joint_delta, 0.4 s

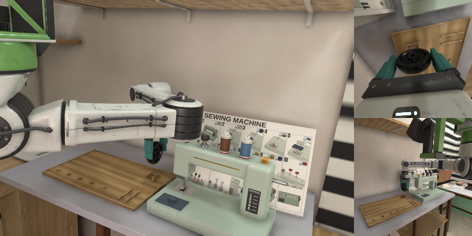R joints 35 88 -91 103 87 -89 -31, 877 80 127, 1 0 -100, -99 -15 -1, 87. Torso joints 410. Base. Camera 126 -556 540, 78 57 -27, 60 -79 6

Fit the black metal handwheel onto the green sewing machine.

R541569586493587430458490 T502 B500500500
